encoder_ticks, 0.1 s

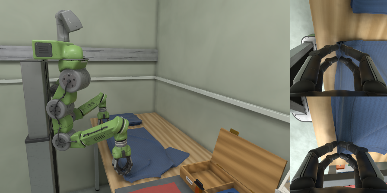R joints 28 -31 23 123 123 146 93, 288 -300 47, 6 0 -100, 100 2 6, 0, tips 18 -9 145, 18 7 144, -18 8 145, -18 -7 144. L joints 31 -43 40 114 130 137 -82, 276 307 47, 6 0 -100, 100 2 6, 2, tips 18 11 145, 18 -7 144, -18 -8 145, -18 9 145. Torso joints 730. Base. Camera 84 -1196 650, 32 92 -22, 94 -33 2
2368,1697,2307,3452,3448,3713,3104,0,18,-9,145,18,7,144,-18,8,145,-18,-7,144,2406,1559,2503,3341,3526,3612,1120,2,18,11,145,18,-7,144,-18,-8,145,-18,9,145,730,0,0,2048

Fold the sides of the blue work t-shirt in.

2371,1688,2288,3448,3448,3692,3109,0,18,12,133,18,-22,126,-18,-22,125,-18,23,125,2409,1553,2486,3336,3523,3593,1124,0,19,-11,133,18,21,127,-18,22,126,-18,-22,125,730,0,0,2048
